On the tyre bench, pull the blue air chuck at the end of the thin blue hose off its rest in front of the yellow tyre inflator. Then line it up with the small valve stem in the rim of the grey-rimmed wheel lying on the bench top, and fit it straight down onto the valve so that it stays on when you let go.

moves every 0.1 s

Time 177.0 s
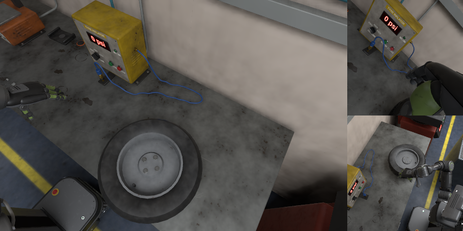C560 R399618334500600500557500582083t516498613i525600610m507602614r489602610l471598591e404607244

R499499500
hold
Rr499492502l500498501
Rr498467499l501481506
Ri501500500r499446480l502457498
Rr500454457l503449477
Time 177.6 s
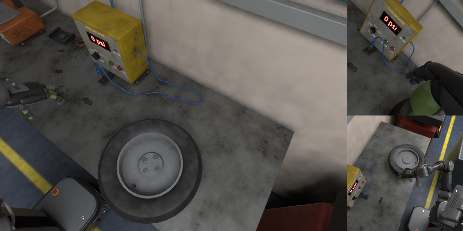C560 R399618333500600500557500582083t516498613i525600610m507602614r487570609l471579597e404607244

Rr501476456l503464464
Rr501496471l501487468
Rl500499486
R499500501r500501496l500501494
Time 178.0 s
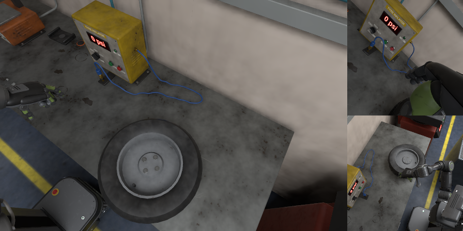C560 R399618333500600500557500582083t516498613i526600610m507602614r488546565l474544560e404607244

R499505507502502501500t500506500i500495502m500494500r500500498
R499512517506506503500t500512500i500490503m500488500
R500519525510509505500m500488500
R501524531512511506500t500511500i500490502m500488500
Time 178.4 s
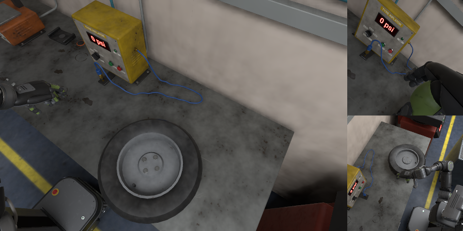C560 R399622338497600506561497579072t516506614i526594612m506594614r488546564l474544558e404608245

R501526533513512507500t500510500i500490502m500490500
R501526534514512507500t501515499i499494501m500493500r500500499l500500499
R501526534514513506500t500499500i500501500m500499500r500501500l501500500
R501526534514513506500t500501500i500498500m500499500r500500501
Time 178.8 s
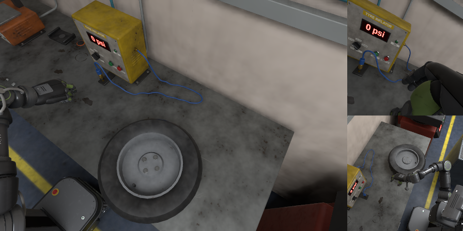C560 R400634355490595528576489564049t517519613i526585613m506583614r488546563l474544558e406609250

R500526534514512507500t501513498i500492501m500491499r500500499l500500499e504504519
R500526534514512507500t503534489i499482500m500482496r500500498l500500498e504505522
R500526534514512506500t500501500i500502500m500499500r499500500l499500500
R500527534515513506500t499489502i500505500m500507501r500500501l500500501
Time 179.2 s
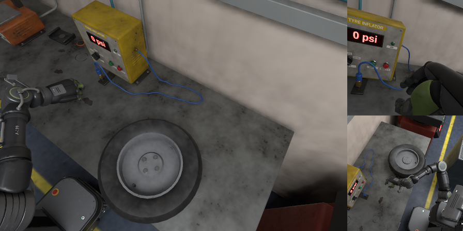C560 R401646370487587548587487547019t518538609i525574614m507572612r488546562l474544556e407610259

R500526533514513507500
R500526534514513507500i500502500
R500527534514512506500
R500528535515512506500
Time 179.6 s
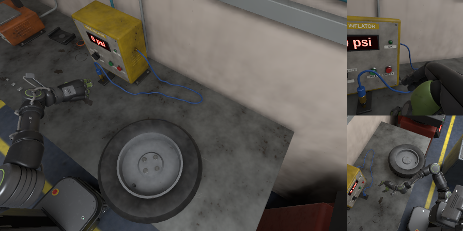C560 R401657384490574566595489528047t516519614i526582614m507582614r488546563l474544558e406613273

R500527535515513507500
R500526534514513507500
R499524531513512506500
R499522527512511505500
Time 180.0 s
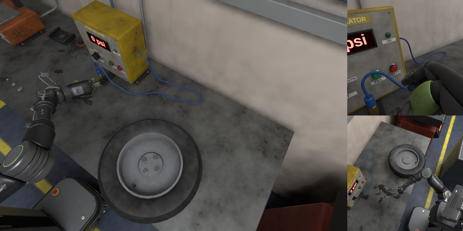C560 R402668399496559581600495509048t516518614i526582614m507583614r488546563l474544558e402621290

R499518522510509504500e488523525
R499514518508507503500e491526519
R499508512505505502500e495521510
hold
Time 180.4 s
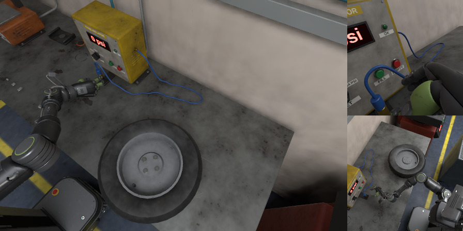C560 R402674407501550587600499499048t516518614i526582614m507583614r488546563l474544558e398631298

R499499500501501500500
hold
hold
R499502506
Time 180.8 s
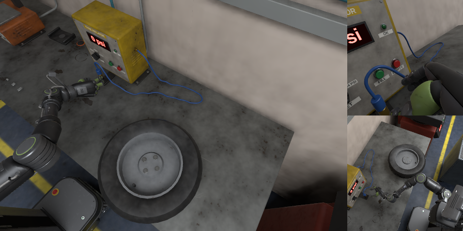C560 R402675407503549587600500497048t516518614i526582614m507583614r488546563l474544558e398632298

R498505516
R497508525
R496508530
R497507529
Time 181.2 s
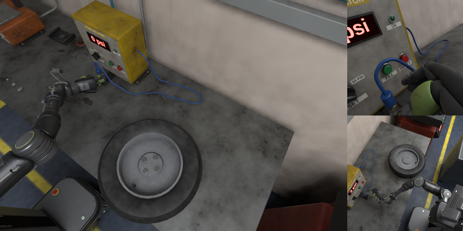C560 R401678417502549587600500497048t516518614i526582614m507583614r488546563l474544558e390636305

R497504527
R497501522
R497499517
R498499510
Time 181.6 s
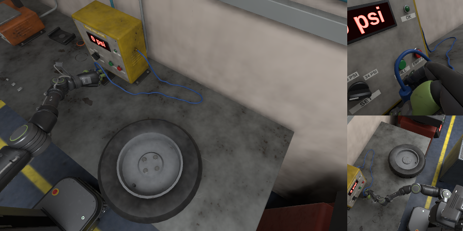C560 R400679426502549587600500497048t516518614i526582614m507583614r488546563l474544558e380641313

hold
hold
hold
hold
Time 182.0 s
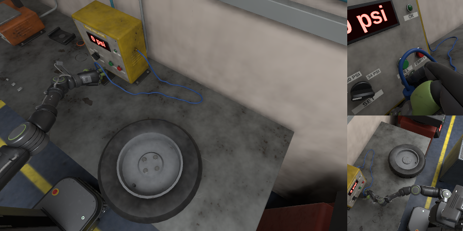C560 R400679428502549587600500497048t516518614i526582614m507583614r488546563l474544558e378642313

hold
R499497499
hold
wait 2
Rt500505500i500497500m500497500
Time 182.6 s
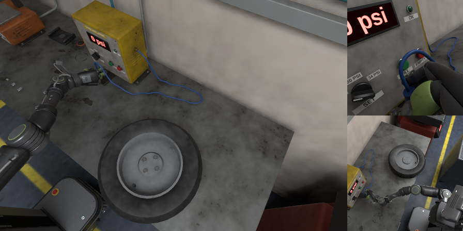C560 R400679428503549587600500497048t516518614i526582614m507583614r488546563l474544558e378641313

Rt500506500i500495500m500495500
Rt500507500
Rt500506500i500498500m500495500
Rt500505500m500495500
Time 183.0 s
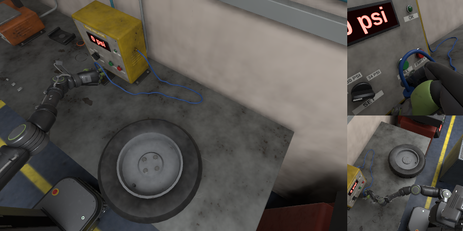C560 R400679428503549587600500497035t516526614i525577614m506577614r488546563l474544558e378641313

Rt500505500m500495500
Rt500505500i500504500m500495500
Rt500505500m500495500
Rt500505500m500495500
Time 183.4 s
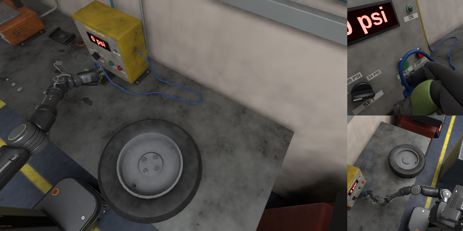C560 R400679428503549587600500497029t516530614i526580614m506572614r488546563l474544558e378641313

Rt500506500m500495500
Rt500506500i500501500m500499500
Rt500506500
Rt500507500
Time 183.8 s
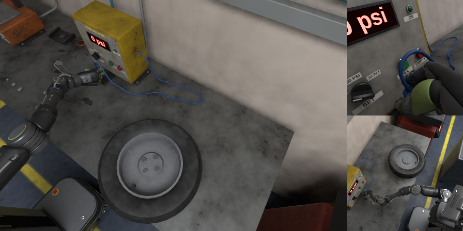C560 R400679428503549587600500497022t516537614i526582614m507570615r488546563l474544558e378641313

Rt500506500
Rt500507499
Rt501513496i500496500m500494498
Rt504530487i499487500m500486495r500500498l500500498
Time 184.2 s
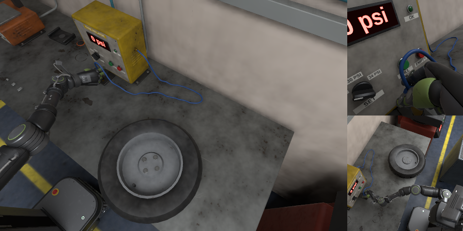C560 R400679428502549587600500497016t516543614i525580614m507571615r488546563l474544558e378641313

Rt508541475i499480498m499478490
R501499498t508540473i499481497m498476489r500500498l501500498
Rt509537474i499482497m498473488r500500498l501500498
Rt509534476i498485497r500500498
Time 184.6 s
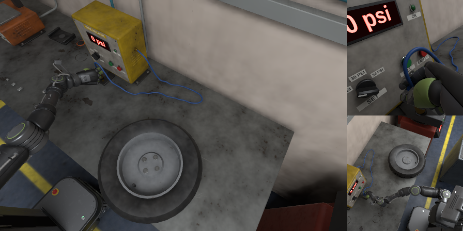C560 R398679429502549587600500498000t514552610i526569613m509567613r488546561l475544555e377641314

Rt510533477r500500498l500500498
R505500494t511535475m498478491r500500498l500500498
R505499494
R503497495t512536474r500500498l500500498
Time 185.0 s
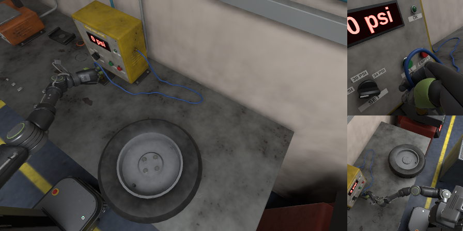C560 R398678430502548587600499498000t510552610i525565613m505568614r488546559l475544553e377641314

R501494496
R501490496
R502486494t514535475r500500498l500501499
R502482492
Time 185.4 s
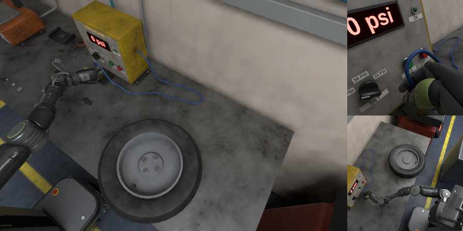C560 R399676430503548587600499497000t509553609i524564612m503568614r488546557l475544552e377640314

R502478490
R499488492
R499493497
R498497499
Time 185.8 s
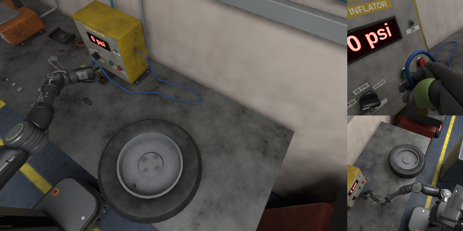C560 R399671427503549587600500497000t509553609i524564612m503568614r488546556l475545551e381636312

R499497499
hold
hold
R499499499
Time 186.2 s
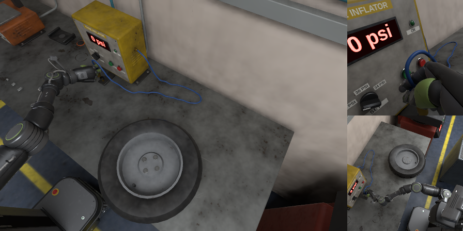C560 R399671427502549587600500497000t509553609i524564612m503568614r488546556l475545551e381636312

R499498496
R498491483500499500500
R498483469500497500500e535482474
R501479456500493500500e545480460
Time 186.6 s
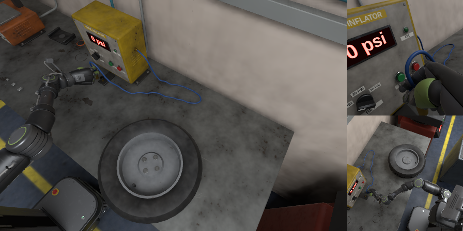C560 R398667418500549587600500500000t509553609i524564612m503568614r488546556l475545551e389632306

R506479450500488500500
R511482447500486500500
R515486447500485500500
R519489448500484500500
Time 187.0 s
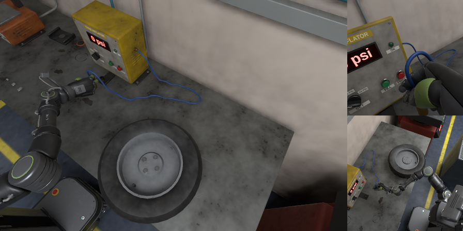C560 R404660396483548586598500520000t509553609i524564612m503568614r488546556l475545551e407625282

R523492449499483500500
R526494450499484500500
R528495450500485500500
R527496451500487500500
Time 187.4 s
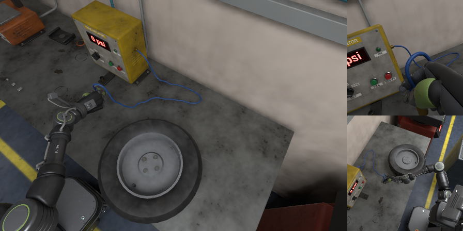C560 R415658374464549580591500541000t509553609i524564612m503568614r488546556l475545551e412626253

R527496452500490500500
R528496451500494500500
R528496451501496499500
R527496451501496499500
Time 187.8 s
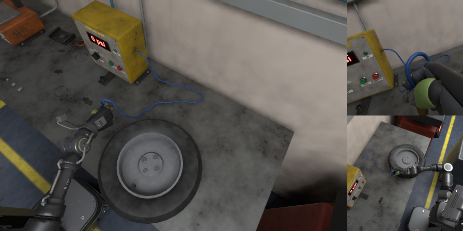C560 R427657353458548577588500548000t509553609i524564612m503568614r488546556l475545551e408634232

R526496452501497499500
R526497452501499499500
R526498451502502498500
R525497450502506498500
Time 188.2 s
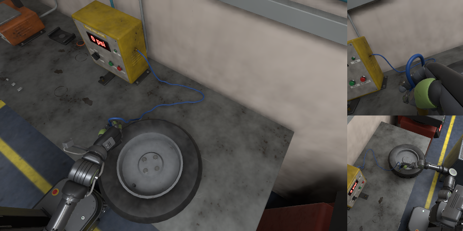C560 R437656335459547578588498548000t509553609i524564612m503568614r488546556l475545551e399650218

R525498449502509498500
R524499449502511498500
R524499449501513498500
R523499450501513498500
